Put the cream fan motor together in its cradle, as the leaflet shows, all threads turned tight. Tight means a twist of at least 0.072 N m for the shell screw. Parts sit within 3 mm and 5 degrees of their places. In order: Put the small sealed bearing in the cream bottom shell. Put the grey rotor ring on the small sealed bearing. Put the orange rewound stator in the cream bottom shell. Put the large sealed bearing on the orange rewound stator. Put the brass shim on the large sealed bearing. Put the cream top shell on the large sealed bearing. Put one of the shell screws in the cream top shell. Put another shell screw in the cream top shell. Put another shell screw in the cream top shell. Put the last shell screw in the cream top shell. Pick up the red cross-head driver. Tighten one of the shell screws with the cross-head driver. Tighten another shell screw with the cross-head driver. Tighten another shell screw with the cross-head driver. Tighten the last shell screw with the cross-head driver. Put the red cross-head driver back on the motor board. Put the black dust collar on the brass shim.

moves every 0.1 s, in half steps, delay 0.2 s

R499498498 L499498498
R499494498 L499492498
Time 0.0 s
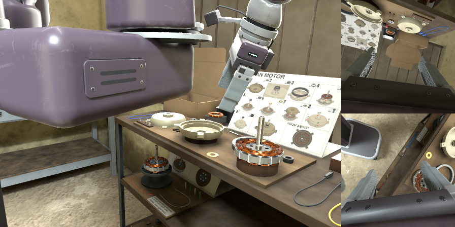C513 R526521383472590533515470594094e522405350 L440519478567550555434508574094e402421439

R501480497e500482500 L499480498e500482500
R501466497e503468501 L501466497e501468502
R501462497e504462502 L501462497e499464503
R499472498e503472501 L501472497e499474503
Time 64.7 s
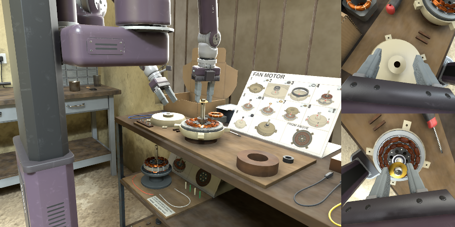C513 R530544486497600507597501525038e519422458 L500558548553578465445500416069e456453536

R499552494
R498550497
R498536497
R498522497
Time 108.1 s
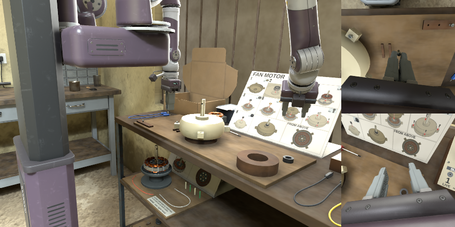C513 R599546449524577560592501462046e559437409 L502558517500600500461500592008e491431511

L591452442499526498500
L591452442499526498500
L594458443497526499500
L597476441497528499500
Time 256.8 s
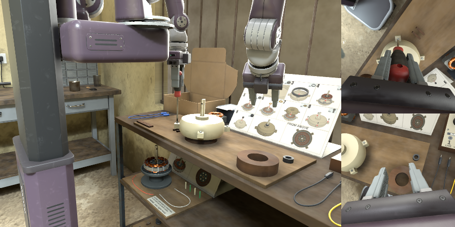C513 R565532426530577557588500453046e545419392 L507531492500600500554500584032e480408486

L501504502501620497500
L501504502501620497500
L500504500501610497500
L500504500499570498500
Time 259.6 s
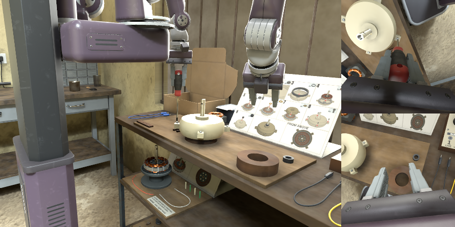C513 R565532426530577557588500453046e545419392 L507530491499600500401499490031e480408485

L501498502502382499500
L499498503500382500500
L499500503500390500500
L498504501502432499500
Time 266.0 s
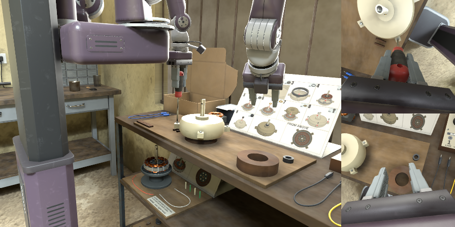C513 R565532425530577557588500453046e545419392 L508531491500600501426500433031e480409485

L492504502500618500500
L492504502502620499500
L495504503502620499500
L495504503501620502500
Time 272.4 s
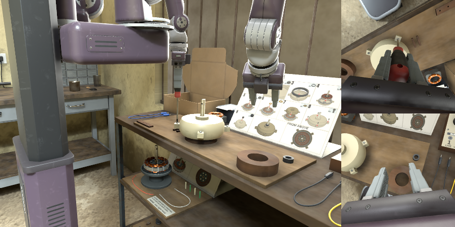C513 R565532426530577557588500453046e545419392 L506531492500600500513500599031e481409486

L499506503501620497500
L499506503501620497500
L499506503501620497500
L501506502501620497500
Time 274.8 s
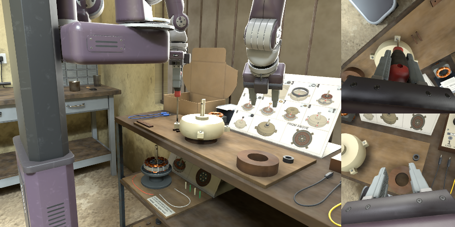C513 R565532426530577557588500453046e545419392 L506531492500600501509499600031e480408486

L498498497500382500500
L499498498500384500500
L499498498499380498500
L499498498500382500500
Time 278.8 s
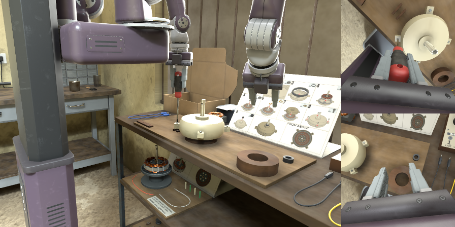C513 R565532426530577557588500453046e545419392 L507531493500600499596500471031e481409487

L498500501
L498496501499494498500
L497494502500452500500
L496494500502408499500
L495496499502386499500
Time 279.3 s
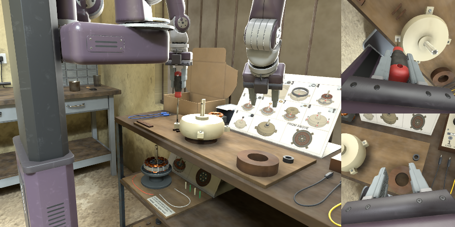C513 R565532426530577557588500453046e545419392 L507531493500600499596500472031e481409487

L495498499500382500500
L494500501500382500500
L494500501500382500500
L495498499500382500500
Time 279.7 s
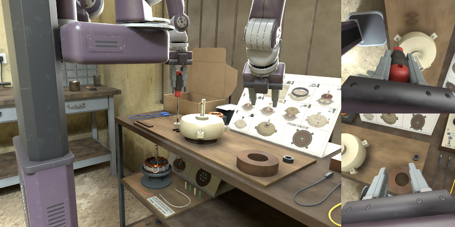C513 R565532426530577557588500453046e545419392 L507531493501600500589499547031e481408487

L496498498500382500500
L496498498500380500500
L498498497500380500500
L498498497500384500500
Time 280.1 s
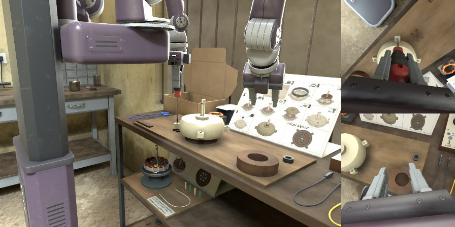C513 R565532426530577557588500453046e545419392 L506531493500600501531499595031e480408486

L498498497500382500500
L499498498500380500500
L499498498500380500500
L499500498500382500500
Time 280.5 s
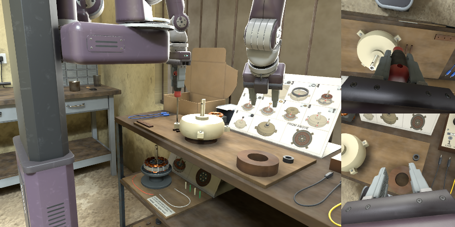C513 R565532426530577557588500453046e545419392 L506531492499600501438499578031e481408486

L499500498502382499500
L500498500502382499500
L500498500500382500500
L501498502500382500500
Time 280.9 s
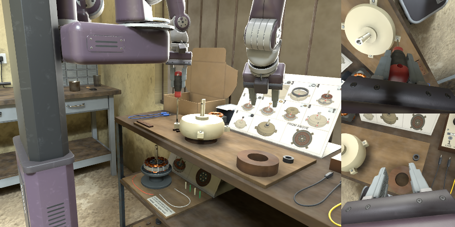C513 R565532426530577557588500453046e545419392 L507531491499600500400499501031e481408485

L499498503502382499500
L499498503502380499500
L499500503500388500500
L498504501500430500500
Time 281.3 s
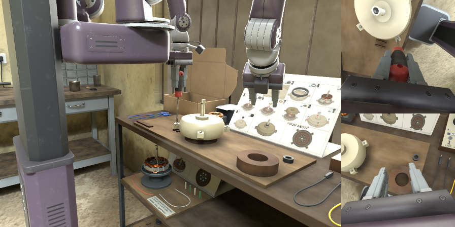C513 R565532426530577557588500453046e545419392 L508531492499600500435499424031e481409486

L498508501502482499500
L496508498500546500500
L495506499500594500500
L493506500499616498500
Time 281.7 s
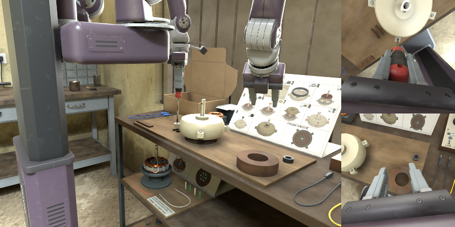C513 R565532426530577557588500453046e545419392 L508531492499600500482500402031e482409486

L493506500497620499500
L494506501498622501500
L494508501500620500500
L494508501500620500500
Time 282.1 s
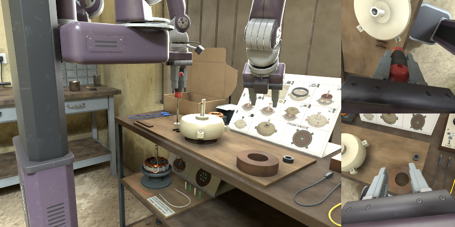C513 R565532426530577557588500453046e545419392 L507531491500600500419500442031e481409486

L492508502500620500500
L493508504500620500500
L493508504500620500500
L495508503502620499500
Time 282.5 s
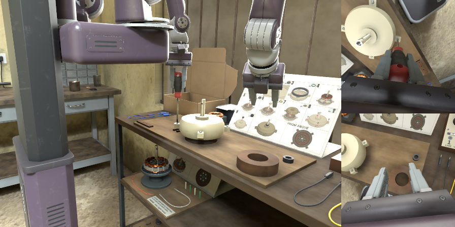C513 R564532425530577557588500453046e545419392 L507531491499600500401499515031e481409486

L496508505502622499500
L496508505502622499500
L496508505500622500500
L499508505500620500500
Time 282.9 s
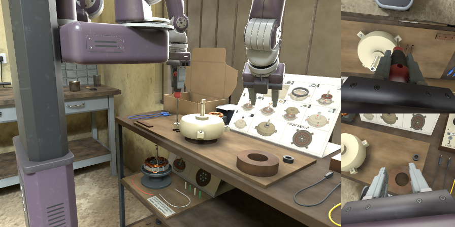C513 R564532426530577557588500453046e545419392 L506532492500600500449500586031e481409486

L499508505502620499500
L498508504502622499500
L500508504502622499500
L500508504500620500500
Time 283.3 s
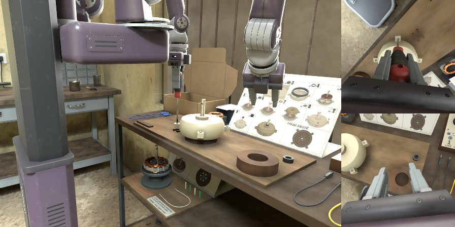C513 R565532426530577557588500453046e545419392 L507532492500600500544500590031e481409487

L499508503499620498500
L498508501501620497500
L498508501501612497500
L498508501501572497500
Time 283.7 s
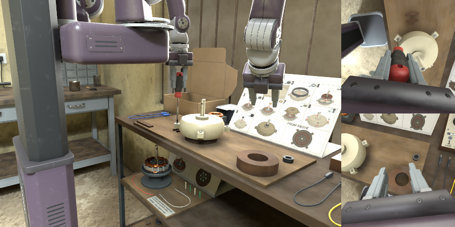C513 R565532426530577557588500453046e545419392 L507532493500600499597500523031e482409487

hold
hold
hold
L498500501
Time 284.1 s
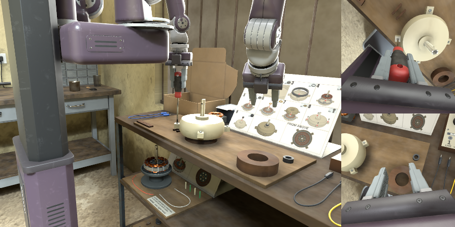C513 R564532426530577557588500453046e545419392 L507532493500600500596500470031e481409487

L498496501500494500500
L498494501500452500500
L496494500499408498500
L494496501501386497500
L493500500500382500500
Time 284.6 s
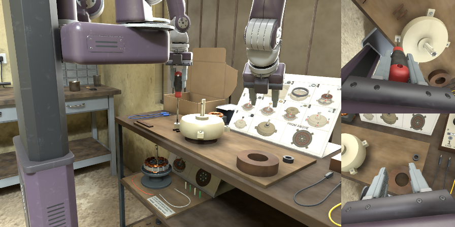C513 R565532426530577557588500453046e545419392 L507531493500600500599500484031e481409487

L496500500501382502500
L496498500501382502500
L495498499500380500500
L495500499502382499500
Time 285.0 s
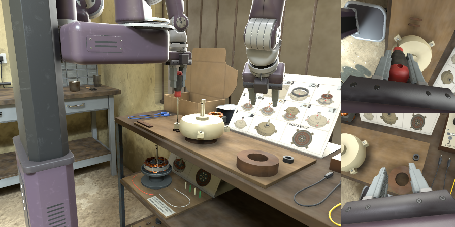C513 R565532426530577557588500453046e545419392 L507531493501600500577499564031e481408487

L496500498500382500500
L498498497500380500500
L498498497502382499500
L498498497500382500500
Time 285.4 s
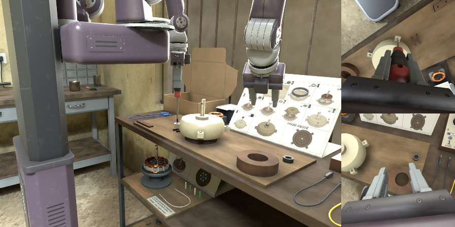C513 R565532426530577557588500453046e545419392 L506531492500600501498499600031e481408486

L499498498499382498500
L499500498499380498500
L499500498500380500500
L499498498500384500500
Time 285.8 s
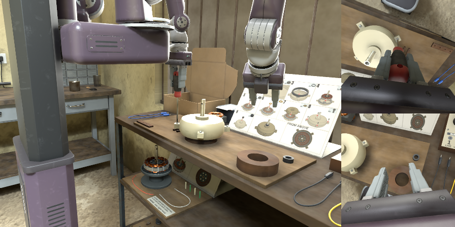C513 R565532426530577557588500453046e545419392 L507531492499600501429499571031e481408486

L500498500500382500500
L501498502502380499500
L501498502502382499500
L498498501500382500500
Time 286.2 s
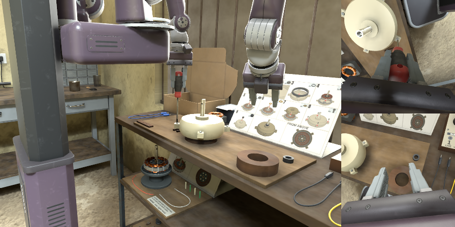C513 R565532426530577557588500453046e545419392 L507531491499600500402499479031e481409486

L499498503500380500500
L499500503500388500500
L498504501502430499500
L498508501
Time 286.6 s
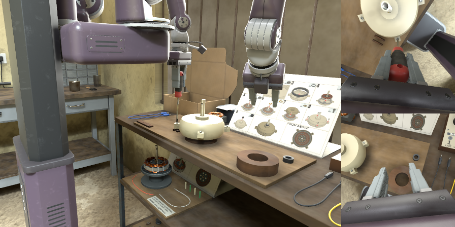C513 R565532426530577557588500453046e545419392 L508531492499600499454499411031e481409486

L497506499500496500500
hold
L497506502
hold
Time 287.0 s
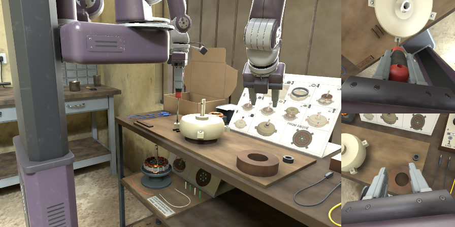C513 R564532425530577557588500453046e545419392 L508532492500600500484500401031e482409486

L496506500500510500500
L496506498500550500500
L495506499500594500500
L495506499498616501500
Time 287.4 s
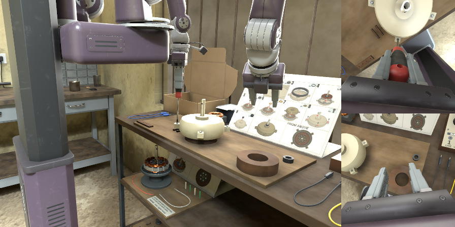C513 R565532426530577557588500453046e545419392 L508532492500600500481500402031e482409486

L493506500498622501500
L493506500498624501500
L491506501500624500500
L492506502500622500500
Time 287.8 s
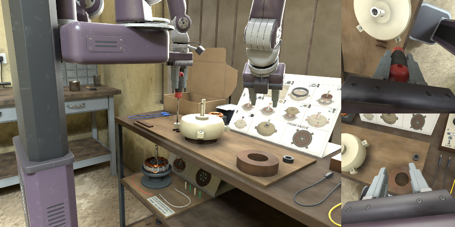C513 R565532426530577557588500453046e545419392 L508532491499600500419500442031e482409486

L493506504500622500500
L493506504500622500500
L493506504500622500500
L496506505503622501500
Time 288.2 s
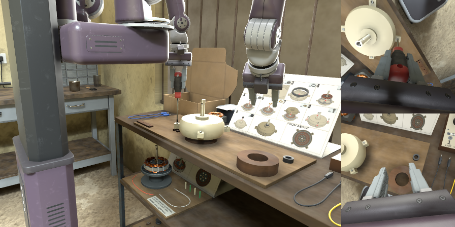C513 R564532426530577557588500453046e545419392 L507532491500600500404500527031e481409486

L496506505503620501500
L496506505502606499500
L496506505500588500500
L498506504500570500500
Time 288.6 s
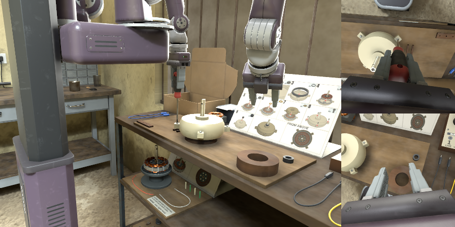C513 R565532426530577557588500453046e545419392 L506532492500600500460500592031e481409486

L498506504502556499500
L498506504502550499500
L498506504502550499500
L498506504502550499500
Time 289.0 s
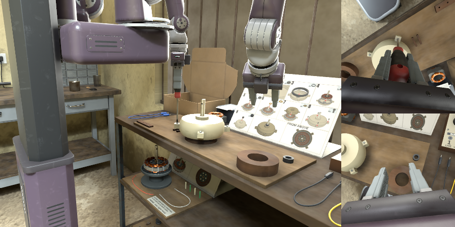C513 R565532426530577557588500453046e545419392 L506532492500600500512500599031e481409487

L498506504502546499500
L498506504500536500500
L497506502502526499500
L497498499500490500500
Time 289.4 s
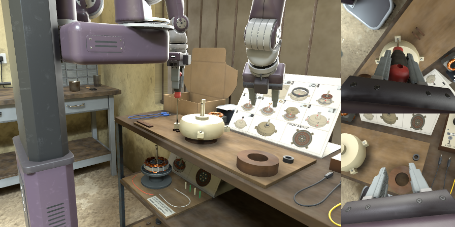C513 R565532426530577557588500453046e545419392 L507532492500600500544500590031e482409487

L498498501
L498498501500494500500
hold
hold
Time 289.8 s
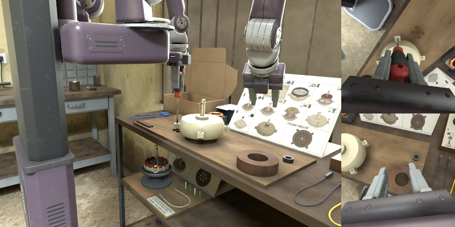C513 R565532426530577557588500453046e545419392 L507532493500600500545500589031e482409487

R487490513495486499500 L496488500
R474480530492472498500 L496478500500498500500
R461470544489456497500 L497476499498492501500
R453464554486444497500 L501478497495482503500
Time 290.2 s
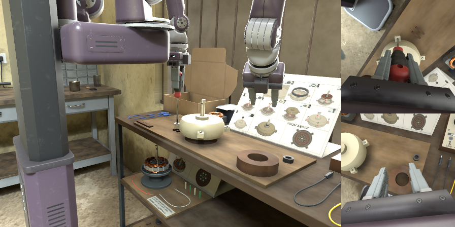C513 R564531427528577557590499457046e545418393 L507531492500600500546500589031e481408486

R443458565488434496500 L505478492490460506500
R439454570492428495500 L506478487485436509500
R438452571500424496500 L511476479478412513500
R439452570504424495500 L517474474473396517500
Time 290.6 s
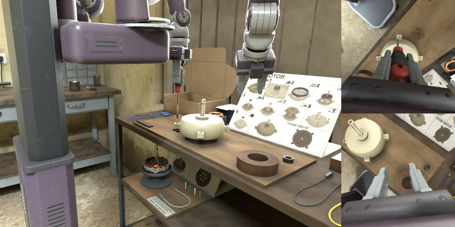C513 R555524437509582557600494494046e540408403 L507526492498600497531504595031e479405487

R445456559508434498500 L524476469469390519500
R453464550509444499500 L527482467466390521500
R466472537509460499500 L530488465463390520500
R477480523507472500500 L534492463462392518500
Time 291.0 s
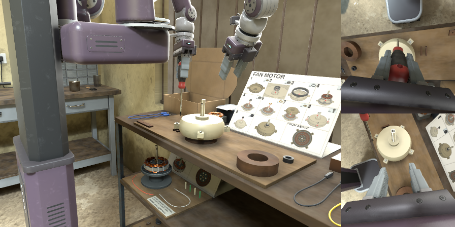C513 R543515451482581555589489544046e534401413 L511521486496597476459521589031e479405490

R486488511505486501500 L535494465461394517500
L536494467459398518500
L537494468457400517500
L539494472454406514500
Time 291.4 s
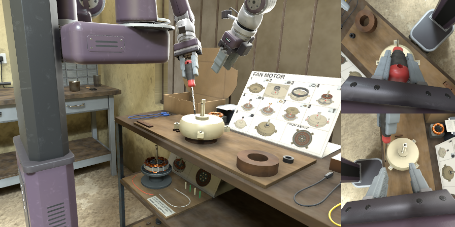C513 R538511457471579553577487562046e532400416 L518520480509589455410527535031e480408494

L537494475457414510500
L530494480461428509500
L521496485469446507500
L513496490479464504500
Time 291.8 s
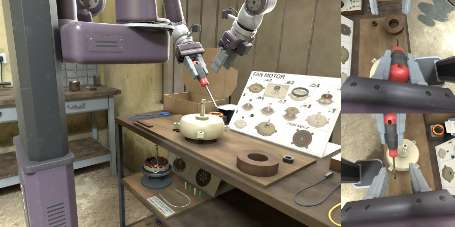C513 R538510457470579554577487562046e532400416 L526519473537574444409515460031e480411496

L504498495489482502500
hold
L497498499
hold
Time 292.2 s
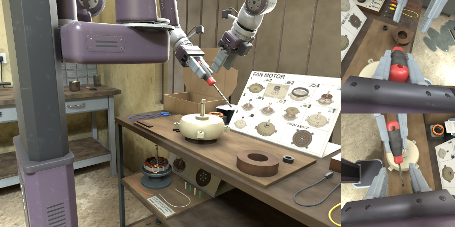C513 R538510457470579554577487562046e533400416 L531518470553565446429500429031e481414495

hold
L497498499499500498500
R494508509
R486524523
R479534531501500502500
R478536532
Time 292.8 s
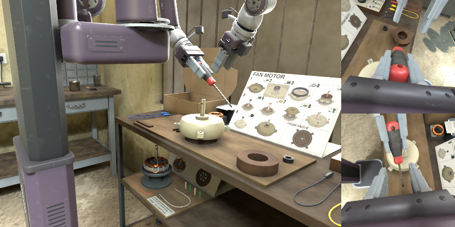C513 R538511458470579554577487562046e533401417 L531518470554565446429500429031e481414495

R483532529
R485526521
R488522514
R489520513
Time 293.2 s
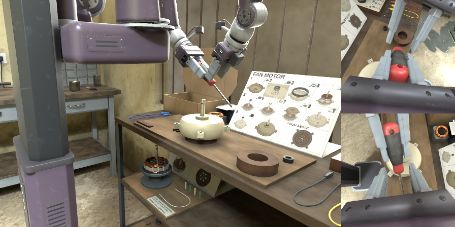C513 R534518464469578554577487562046e535407424 L531518470554565446429500429031e481414495

R490514511
hold
R496500500501500502500
hold
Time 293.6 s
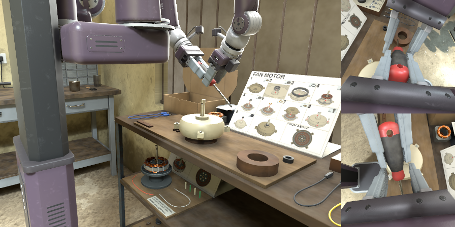C513 R532523467469578554577487562046e536411427 L531518470554565446429500429031e481414495

hold
hold
R500498500500500500460
R500498500500500500460
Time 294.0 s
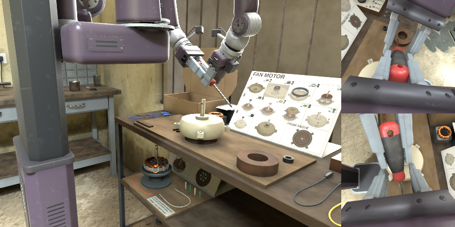C513 R532523468469578555577488562046e536411427 L531518470554565446429500429031e481414495

R497498499500500500469
hold
hold
hold
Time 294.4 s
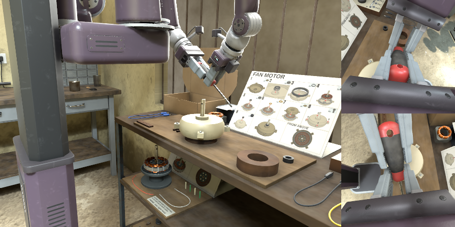C513 R532523468469578555577488562027e536411427 L531518470554565446429500429031e481414495

L497500499500500500515
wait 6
L499498498
hold
L499498498
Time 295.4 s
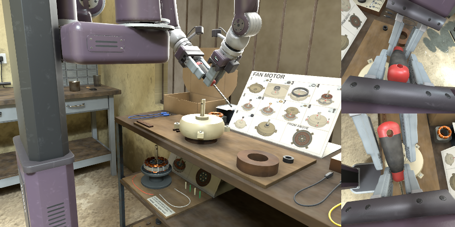C513 R532523468469578555577488562027e536411427 L531518470554565446429500429046e481414495

hold
hold
L482480513
L467462530
L457450540
